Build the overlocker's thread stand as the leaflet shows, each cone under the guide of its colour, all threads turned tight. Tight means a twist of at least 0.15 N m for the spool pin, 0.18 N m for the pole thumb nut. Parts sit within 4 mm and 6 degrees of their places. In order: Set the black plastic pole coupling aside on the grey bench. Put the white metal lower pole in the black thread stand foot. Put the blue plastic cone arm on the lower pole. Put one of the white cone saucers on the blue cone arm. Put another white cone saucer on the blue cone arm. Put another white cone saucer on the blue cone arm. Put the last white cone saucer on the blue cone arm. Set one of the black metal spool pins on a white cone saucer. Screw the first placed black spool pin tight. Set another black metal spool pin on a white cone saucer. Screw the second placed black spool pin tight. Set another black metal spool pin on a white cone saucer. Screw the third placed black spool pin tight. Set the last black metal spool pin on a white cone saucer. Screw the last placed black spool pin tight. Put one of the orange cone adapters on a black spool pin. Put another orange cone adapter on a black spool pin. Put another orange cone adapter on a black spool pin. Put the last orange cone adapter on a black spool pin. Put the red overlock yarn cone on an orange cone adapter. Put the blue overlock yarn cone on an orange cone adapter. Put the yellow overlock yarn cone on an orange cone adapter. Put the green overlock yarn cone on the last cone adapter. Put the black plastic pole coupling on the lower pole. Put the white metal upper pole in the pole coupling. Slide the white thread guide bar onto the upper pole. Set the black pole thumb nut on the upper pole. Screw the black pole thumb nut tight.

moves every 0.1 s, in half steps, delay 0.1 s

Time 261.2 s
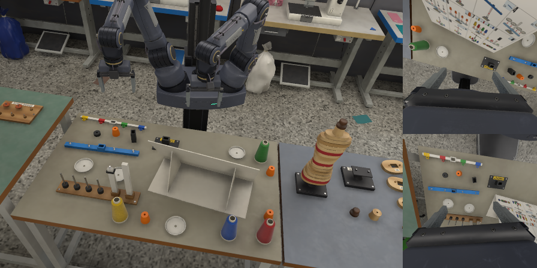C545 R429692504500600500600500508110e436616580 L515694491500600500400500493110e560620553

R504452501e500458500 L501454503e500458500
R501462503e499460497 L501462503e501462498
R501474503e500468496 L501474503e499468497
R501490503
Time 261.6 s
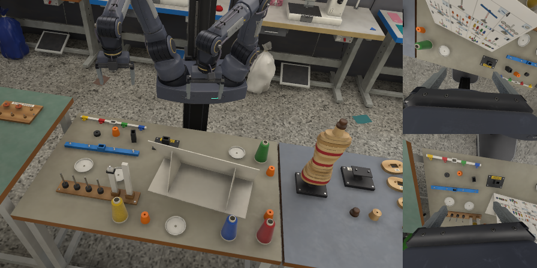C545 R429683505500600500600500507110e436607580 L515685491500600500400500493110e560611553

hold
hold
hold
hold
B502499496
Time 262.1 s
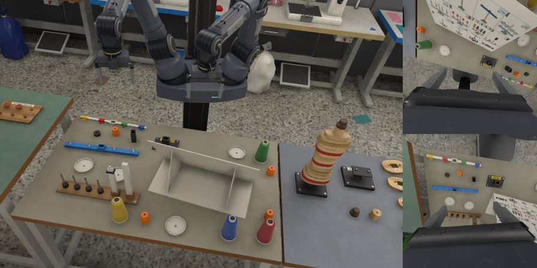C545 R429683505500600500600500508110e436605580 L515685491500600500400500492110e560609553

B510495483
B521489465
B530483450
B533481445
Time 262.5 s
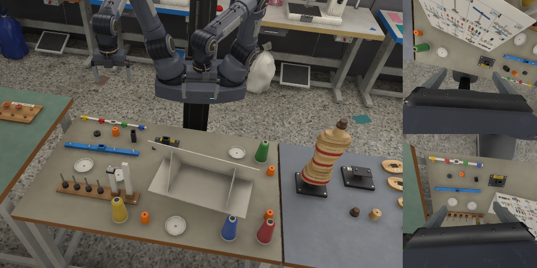C545 R422682505500600500600500502110e433605580 L508684487500600500400500498110e555609546

B530483449
B523487460
B513493477
L507496505
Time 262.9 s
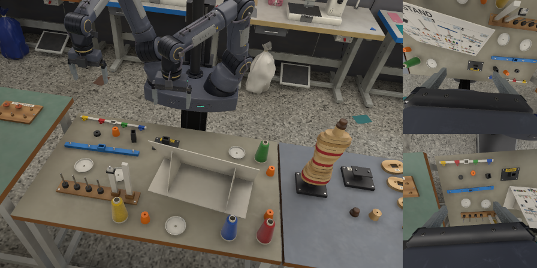C545 R401683506500600500599500487110e424605579 L482685475500600500401500513110e540609527

hold
hold
hold
hold
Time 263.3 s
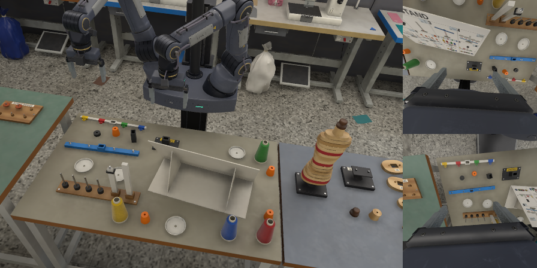C545 R400683507500600500599500486110e423605580 L482684475500600500401500514110e539609526

hold
hold
R509510504500498500460 L511502500500504500460
R516526504500498500460 L522508498500512500460
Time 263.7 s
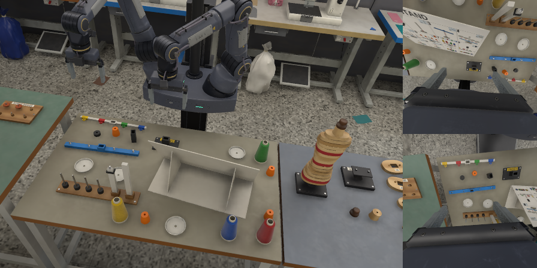C545 R400683507500600500599500486110e423605579 L481684475500600500401500514110e539609526

R526546506500496500460 L539514494500520500460
R537566509500492500500 L555518492500528500500
R544580509499492502460 L562522491500534500500
R546584510499492502460 L564524491500536500464
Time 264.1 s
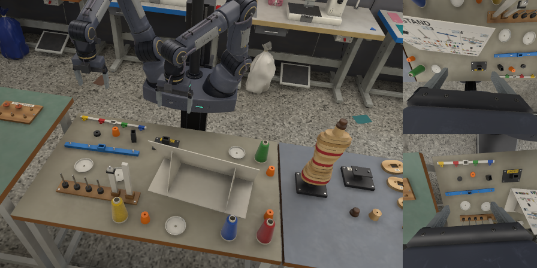C545 R405693508501600501599500490091e423605578 L489688473500600500404500528096e544609526

R546584510500490500470 L565526489500536500500
R546586510498490499500 L567526490500534500500
R546586510498492499500 L567526490500534500500
R545584512500492500500 L564524491500536500500
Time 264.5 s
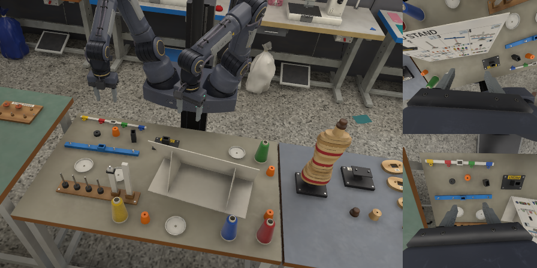C545 R415713510500600500600500497052e421606571 L503694471500600500415500553065e552608525

R546586510500490500500 L565524489500536500500
R546586510500490500500 L567526490500536500500
R546586510500492500500 L567526490500536500500
R544584509498492499500 L564524491500536500500
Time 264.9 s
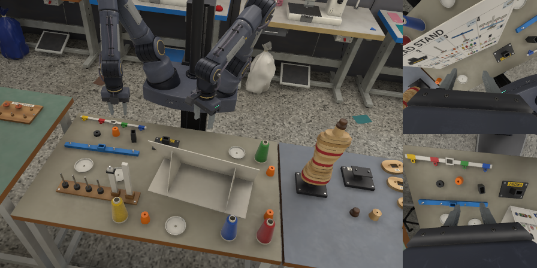C545 R424732511500600501600500504046e418610556 L517700468500600500433500574060e560609526

R541582510498492499500 L565524489498536499500
R539574509500492500500 L565526489498536499500
R529552508499494502500 L564526491500536500500
R517530505 L564524491500536500500
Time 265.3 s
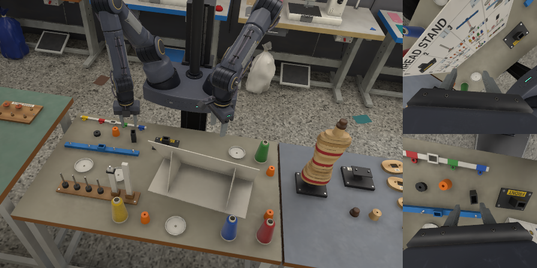C545 R434750513500600501600500510046e422617534 L531705466500600500455500590060e566610526

R507514503498498499500 L564524491500536500500
L565526489500536500500
R499500502500500500500 L565526489500536500500
L565524489498536499500
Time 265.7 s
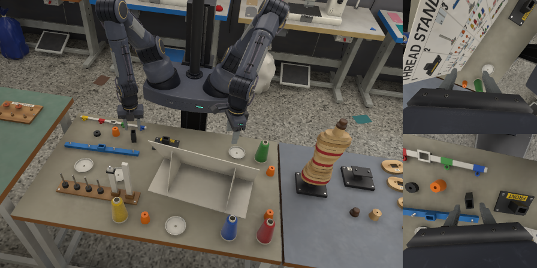C545 R436755514500600500599500511046e427620528 L545711463500600500481500598060e572611525

L559524492498534499500
L555522492500532500500
L542516493500524500500
L527508498500514500500
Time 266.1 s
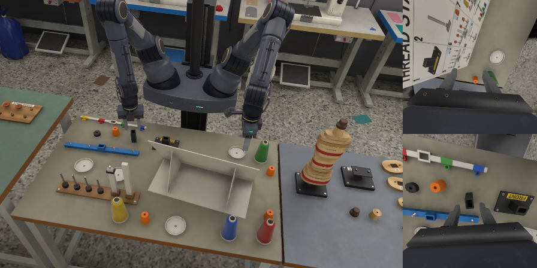C545 R436755514500600500599500511046e427620528 L558717461500600500507500600060e577614523

L513502501
L504500501498502499500
hold
hold
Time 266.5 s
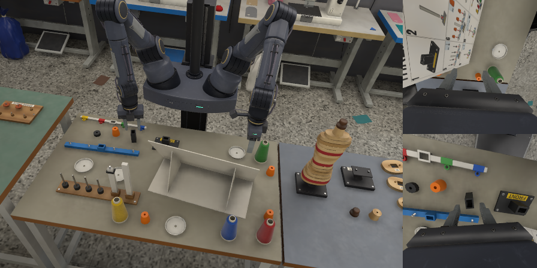C545 R436755514500600500599500511046e427620528 L562718460500600500514500599060e578614523

hold
L499498502
L499496504
R500498504
hold
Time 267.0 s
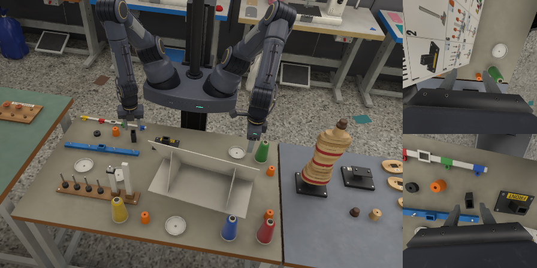C545 R436755514500600500599500511046e427620528 L562718460500600499514501599060e578614523

hold
hold
R499512502
R498526499
R498538499
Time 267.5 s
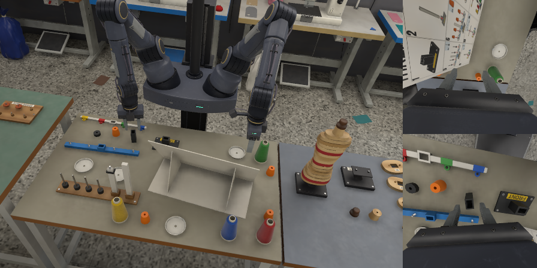C545 R436756514500600500599500511046e428620527 L562718461500600499514501599060e578614523

R498546499
R499540502
R499526502 L499498502
R499512502
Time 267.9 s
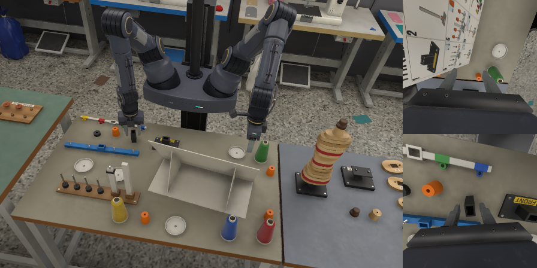C545 R435765514500600500599500511046e434628516 L562718460500600499514501599060e578614523

R499504502
hold
R500498500500500500460
R500498500500500500460
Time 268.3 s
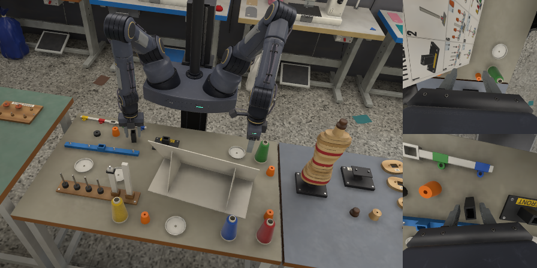C545 R435766514500600500599500511046e436630514 L562718460500600499514501599060e578614523

R501500503500500500460
hold
R499498502500500500460
R499498502
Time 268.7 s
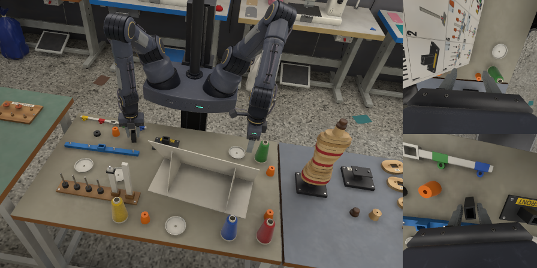C545 R436767514500600500599500511027e436630514 L562718460500600499514501599060e578614523

hold
hold
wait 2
R499486502
R500470500
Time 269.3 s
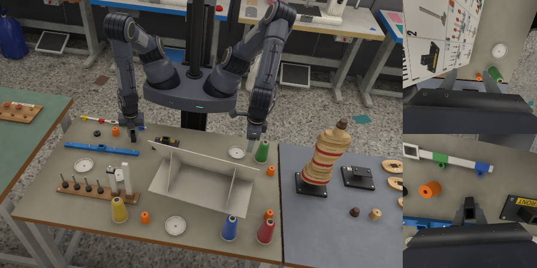C545 R435766514500600500599500511022e435629514 L562718460500600499514501599060e578614523

R502446494
R507430481
R515444452
R523470421
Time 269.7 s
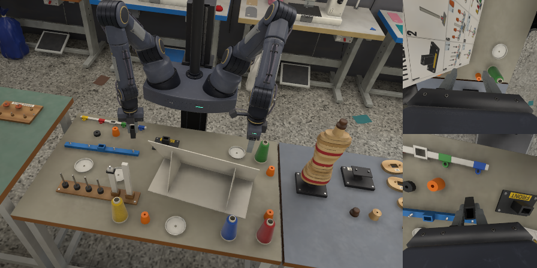C545 R436756511500600500599500511022e427621526 L562718461500600499514501599060e578614523

R529486408
R530490404
R529492406
R529498408
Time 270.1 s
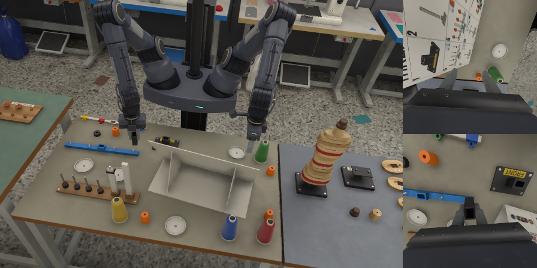C545 R442751492500600501599500511022e425623525 L562718460500600500514501599060e578614523

R524522424e509544452
R518544445e510552448
R508546471e509542461
R501532492e505526476
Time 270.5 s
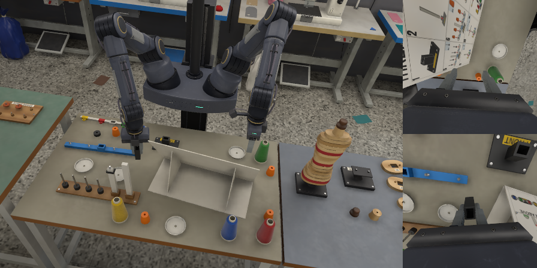C545 R447756475500600501599500511022e427632515 L562718460500600499514501599060e578614523

R499516502
R499504502
hold
hold
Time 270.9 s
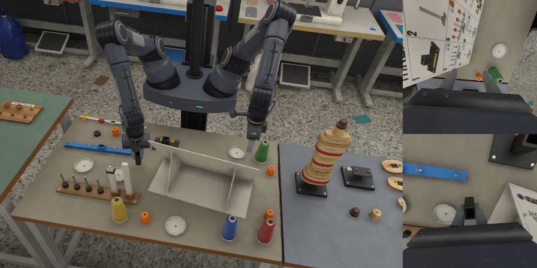C545 R448760474500600500599500511022e428636512 L562718461500600499514501599060e578614523

R499506502
R499514502
R499518502
R499518502
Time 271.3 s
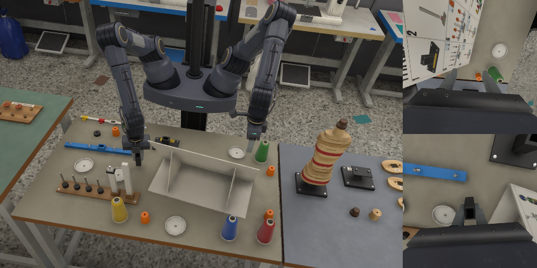C545 R448763474500600500599500511022e428637511 L562718460500600499514501599060e578614523

R501518503
R499514502
R499506502
R499502502
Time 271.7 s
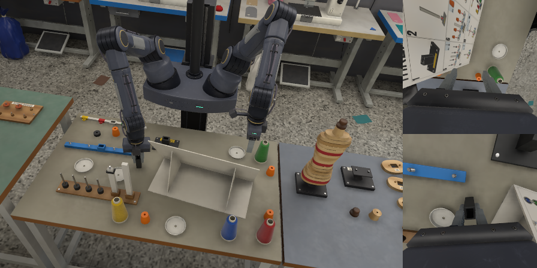C545 R447766474500600500599500511022e429639508 L562718460500600499514501599060e578614523

hold
hold
R499498502500500500520
hold
hold
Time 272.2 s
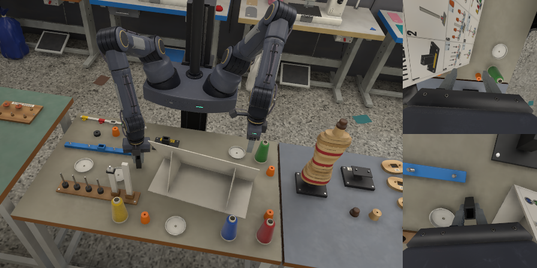C545 R447766474500600500599500511022e429640508 L562718460500600499514501599060e578614523

hold
hold
hold
R501496503
R501486503
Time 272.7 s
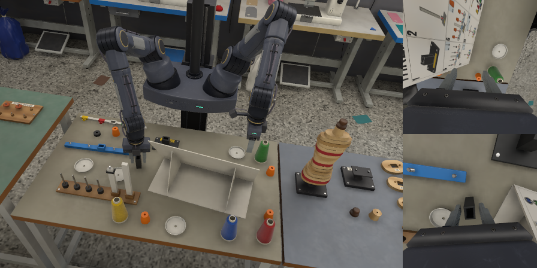C545 R447766474500600500599500511042e429640508 L562718460500600499514501599060e578614523

R499470502
R499442502
R500418500
R501406498
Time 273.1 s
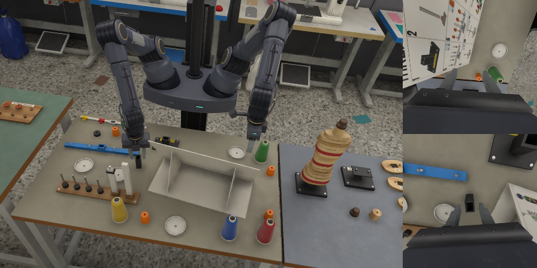C545 R448757474500600500599500511042e428635512 L562718460500600499514501599060e578614523

R500402494500498500503
R500416485500490500500
R498432473500482500500
R496446466500474500500
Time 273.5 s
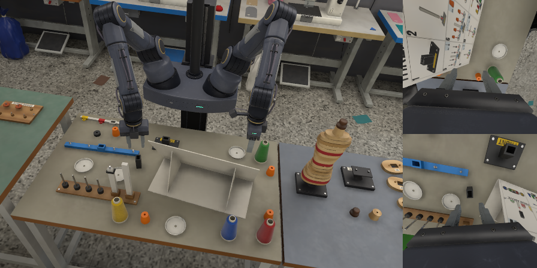C545 R448738471500600500599500516042e426625522 L562718461500600499514501599060e578614523

R498454462500466500500
R497460460500464500500
R496462455500464500500
R496464455500466500500
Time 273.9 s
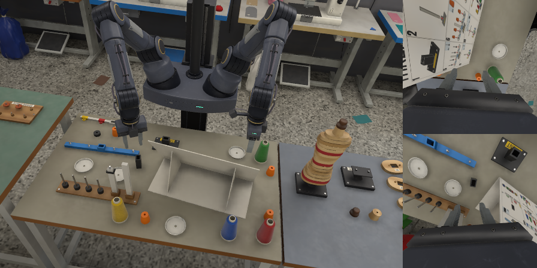C545 R447728462500600500592500540045e424625523 L562718460500600499514501599060e578614523

R496464455500466500500
R497462454500466500500
R496464455500466500500
R496464455500466500500
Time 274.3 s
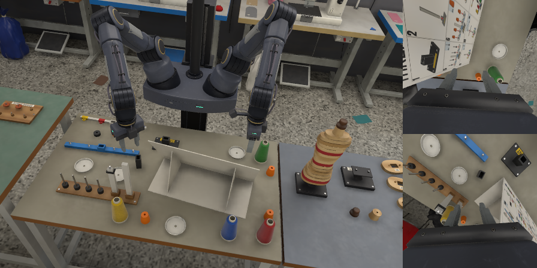C545 R446720452500600500578500562045e424628520 L562718460500600499514501599060e578614523

R497462454500464500500
R499462454498464499500
R496466455497466501500
R497470460499466502500
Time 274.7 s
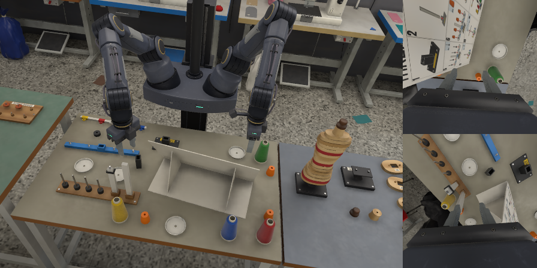C545 R446712441500600500559500581045e425632515 L562718460500600499514501599060e578614523

R498478462500464500500
R497492469500464500500
R499506476498466499500
R500520485498468499500
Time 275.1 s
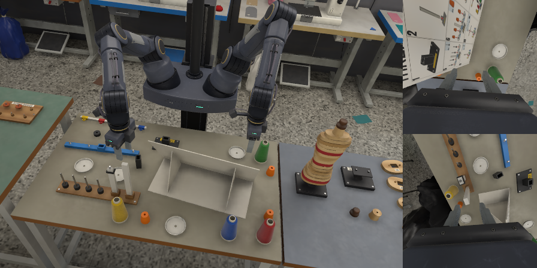C545 R445709433500600500535500594045e428638510 L562718460500600499514501599060e578614523

R499528493500470500500
R499526497500478500500
R498518499498488499500
R499510502500494500500
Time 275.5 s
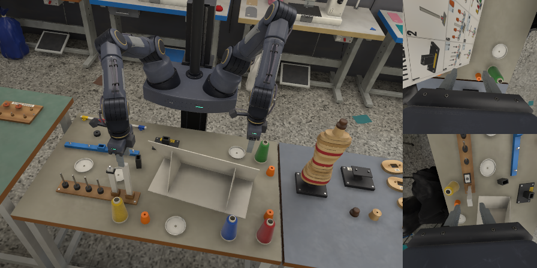C545 R445714431500600500516500599045e428643507 L562718460500600499514501599060e578614523

hold
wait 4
R499498504
hold
hold
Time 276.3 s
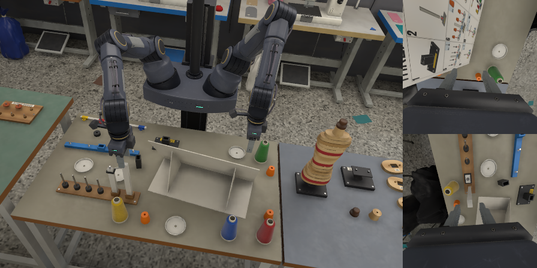C545 R445715431500600500514500599045e428643507 L562718460500600499514501599060e578614523

hold
R501508503
R500522504
R499542504e490522492
R499558502
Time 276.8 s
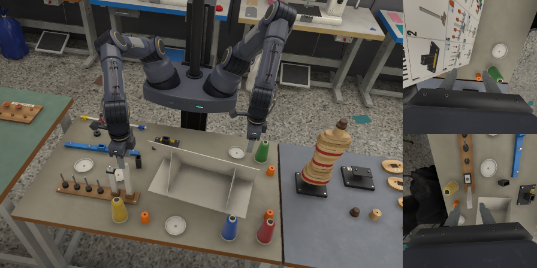C545 R445718432500600501514499599045e427644506 L562718460500600499514501599060e578614523

R499558502
R499548502
R499536504
R499524502
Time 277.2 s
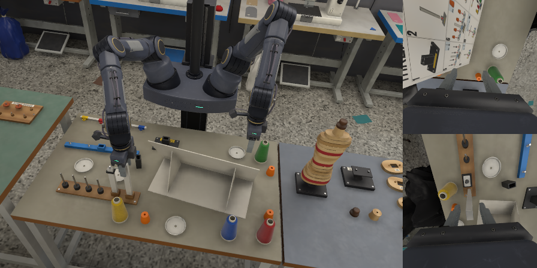C545 R445730431500600501514499599045e426649504 L562718460500600499514501599060e578614523

R499510502
hold
hold
R499498502498500499460
